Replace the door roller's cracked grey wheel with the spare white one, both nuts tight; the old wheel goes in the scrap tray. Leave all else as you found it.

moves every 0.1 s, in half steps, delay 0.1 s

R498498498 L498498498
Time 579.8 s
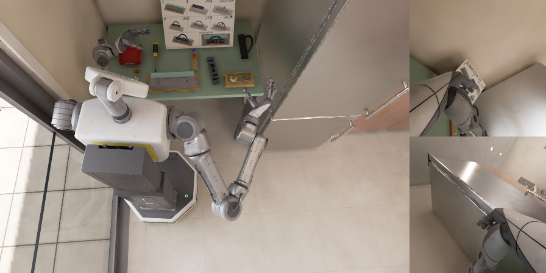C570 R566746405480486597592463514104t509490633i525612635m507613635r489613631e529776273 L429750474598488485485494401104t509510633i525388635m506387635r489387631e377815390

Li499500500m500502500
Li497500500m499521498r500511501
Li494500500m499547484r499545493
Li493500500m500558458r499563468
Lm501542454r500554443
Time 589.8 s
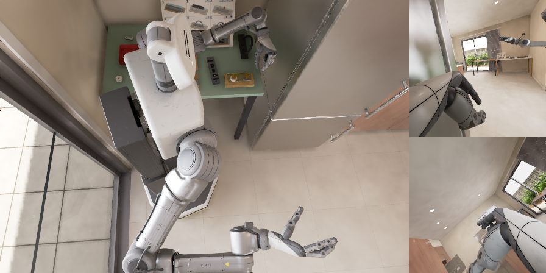C570 R588700253579487560552463423104t509490633i525612635m507613635r489613631e453730229 L574764443481586452441530575014t515472634i517430635m506453580r489456570e490748467

L475570538543532475500t500501500r500500501
L475566536541532475500
L476562534537530476500
L478554531532524479500
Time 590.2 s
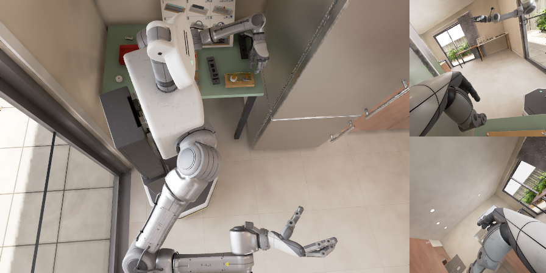C570 R588700253579487560552463423104t509490633i525612635m507613635r489613631e453730229 L570779452491598482464514592017t515473634i517426635m506453580r489456571e486748469

L481546525527520484500
L484536520522516488500
L487526514516512491500
L493514507509508494500
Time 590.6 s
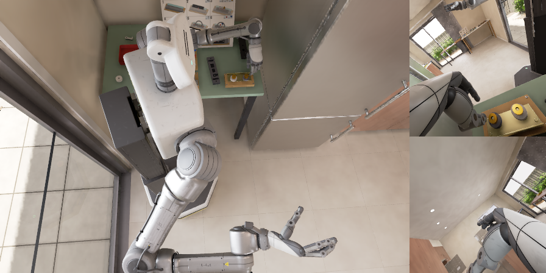C570 R588700253579487560552463423104t509490633i525612635m507613635r489613631e453730229 L567788457499600498477501597017t515473634i517426635m506453580r489456571e481748470

L497504504
L498500502
hold
hold
hold
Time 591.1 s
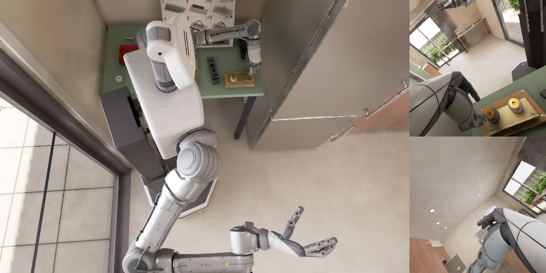C570 R588700253579486560552463423104t509490633i525612635m507613635r489613631e453730229 L567789458500600500478500598017t515473634i517426635m506453580r489456571e481748470

hold
L496496499
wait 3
L496522501
L495544503
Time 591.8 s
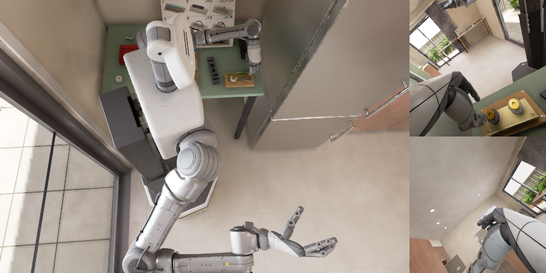C570 R588700253579487560552463423104t509490633i525612635m507613635r489613631e453730229 L567789458500600500478500598017t515473634i517426635m506453580r489456571e481749470

L495552503
L495546503
L496536501
L496524499
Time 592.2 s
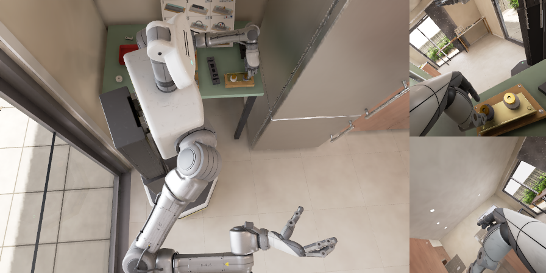C570 R588700253579487560552463423104t509490633i525612635m507613635r489613631e453730229 L567798458500600500478500598017t515473634i517426635m506453580r489456571e480750469

L498512500
L498504500
L498500500
hold
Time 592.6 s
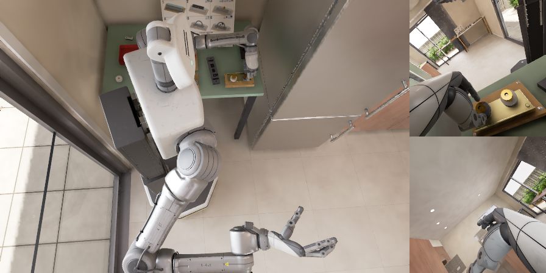C570 R588700253579487560552463423104t509490633i525612635m507613635r489613631e453730229 L566802458500600500478500598017t515473634i517426635m506453580r489456571e480751468

hold
L498500502t500498500i499500500
L500504502t501495500i500504500
L500506500500498500500i500504500
L500504500t501496500i500504500
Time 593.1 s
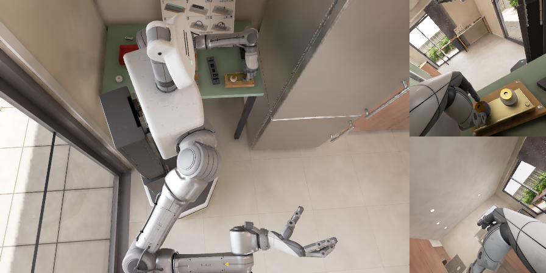C570 R588700253579487560552463423104t509490633i525612635m507613635r489613631e453730229 L567803458500600500478500598012t515469634i517429635m506453580r489456571e480751467

Lt501497500i500504500
Lt500502500i500504500
Lt500491498i501509498
Lt503470489i505529488m500500497r500500497
Lt506453476i509544474
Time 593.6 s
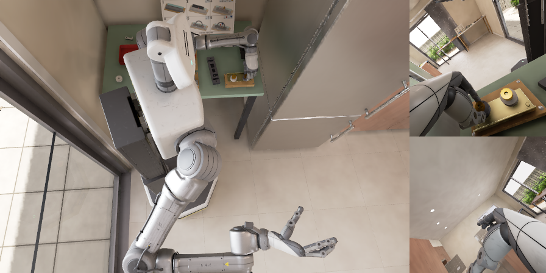C570 R588700253579487560552463423104t509490633i525612635m507613635r489613631e453730229 L567803458500600500477500597009t516468634i517432635m506453580r489456571e480751467

L498500502500498500500t507451471i511547469m500500496r500500497
Lt507450471i511549468m500500497r500500497
Lt507451471m500500497r500500497
L498498498t507453472m500500497r500500497
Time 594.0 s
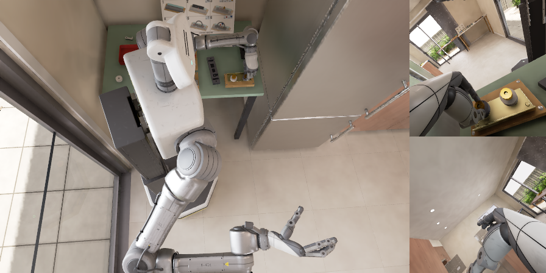C570 R588700253579486560552463423104t509490633i525612635m507613635r489613631e453730229 L566803459500600500476500597005t516464633i516430635m507453575r489456567e480751467

L499498496500496500500t506454472i511552467m500500497r500499497
L499498496502474500500t506454473i512552467m500500497r500499497e476520484
L499498496502450500500t506455473m500500497r500499497
L497498495500438498500t506455473m500500497r500499497
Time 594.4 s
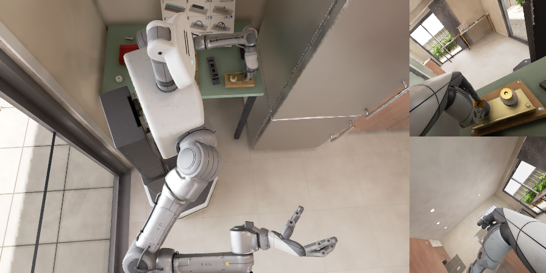C570 R588700253579487560552463423104t509490633i525612635m507613635r489613631e453730229 L567803459500600500469500595005t516463633i517430635m507453572r489455564e478753466

L497498495500434498500t506454472m500499497
L499498496500432498500t506454472i511550468r500499498
L499498496500436500500t506454472m500499499r500499499
L498498498500458500500t506454472m500499499
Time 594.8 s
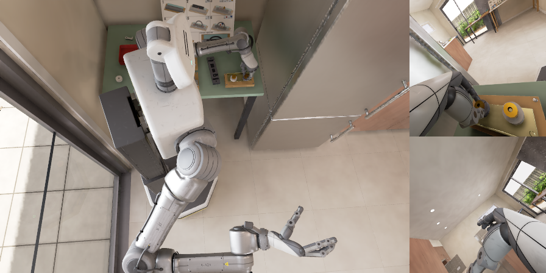C570 R588700253579487560552463423104t509490633i525612635m507613635r489613631e453730229 L566803459500600500426500568005t516463633i517431634m507452568r489454560e466762457

L500498498t506455473
Lt505455473
Lt505455473
L500498498500492498500t505457476i510548473
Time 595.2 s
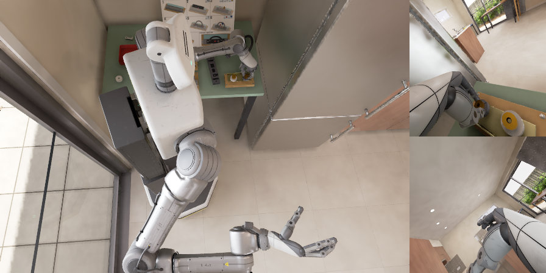C570 R588700253579486560552463423104t509490633i525612635m507613635r489613631e453730229 L566803459500600500419500558005t517463633i516430634m507451567r489454560e465763455

L501498496502452498500t504461479i509545476e484532442
L501498496502408500500t503464482i508542479
L500498498500382500500t502466484i507540481
L500498498500378500500t502467485i507538483e497538382
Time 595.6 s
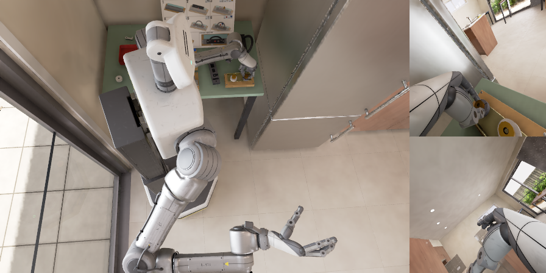C570 R588700253579486560552463423104t509490633i525612635m507613635r489613631e453730229 L566803459499600499402500518006t516463633i517431634m507451567r489454560e462771437

L500500500502378500500t502468485i506537483e500518433
L498500500504378501500t502468486e510506475
L498500500504378501500t502468486i506535484e532498504
L498500500502380500500t502468486e557492510
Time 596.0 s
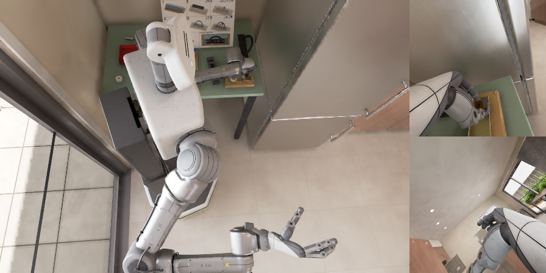C570 R588700253579486560552463423104t509490633i525612635m507613635r489613631e453730229 L567803458499600499423499436006t516464633i518432635m507451567r489454560e465773429

L498500500502380500500t502468486i505534484e579486510
L498498502502378500500t502468486e599488479
L498498502502378500500t502468486
L498498502502386502500t502467486i505533485
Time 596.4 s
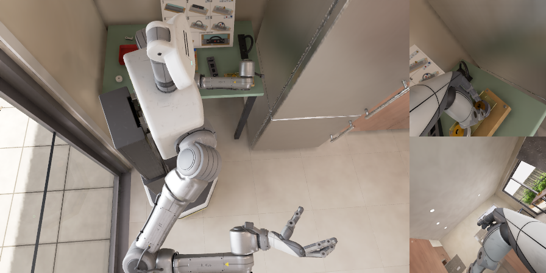C570 R588700253579487560552463423104t509490633i525612635m507613635r489613631e453730229 L567803459501600499489499401007t516465634i518433635m507451567r489454560e477772429

L496498497502428502500t503467485i505532485
L496498499500474502500t503467485
Lt502468486
Lt502468486
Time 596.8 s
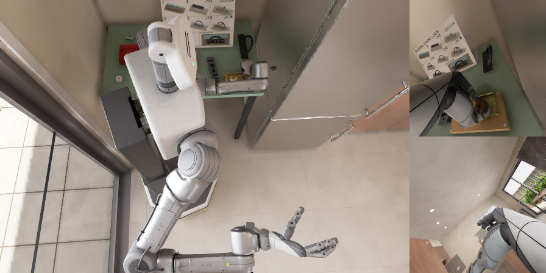C570 R589700253579487560552463423104t509490633i525612635m507613635r489613631e453730229 L567803459501600500542500409007t516465634i517433635m507451567r489454560e493769418

Lt502475491i505525490
L496500499t500491498i501509498
L498500500t500501500i499500500
Li495499500
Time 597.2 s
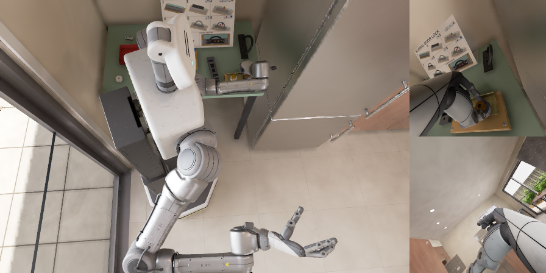C570 R588700253579486560552463423104t509490633i525612635m507613635r489613631e453730229 L566803458500600500542500409008t516466634i522433636m507451567r489454560e493769418

L500500502500510500500i499500499
L500500502500548500500t500501499i499500499
L497500504500588500500t500503499i499498499
L496498501500610500500t499507500i499495500m500501504r500501503e391514574
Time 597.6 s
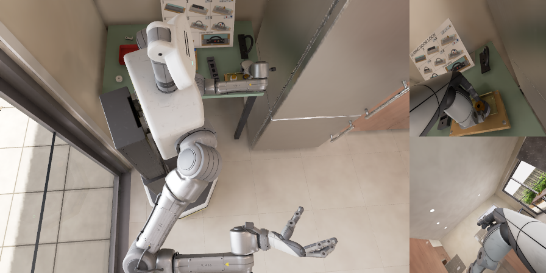C570 R588700253579487560552463423104t509490633i525612635m507613635r489613631e453730229 L567803459500600500529500404011t516468634i517430635m507451567r489454560e490770420

L496498501498616498500i499495500m500502507r500501506
L498500502498618498500i500497501m500501509r500501507e394486605
L498500500498618500500t500500501m500500507r500501506
L498498500498618500500i500501500m500500505r500501505
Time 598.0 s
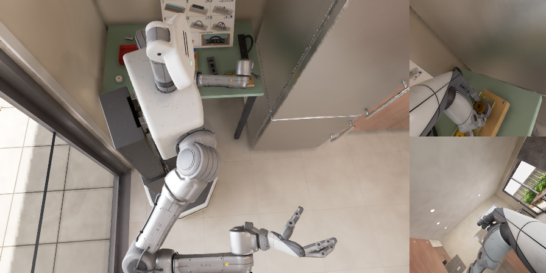C570 R588700253579486560552463423104t509490633i525612635m507613635r489613631e453730229 L567803459499600501442500418019t515474634i516425636m507453575r489455566e464769444

L498496500496618497500r500501504e435428637
L498496502496616497500m500500502
L498496502496618497500r500501501
L498496500496618499500
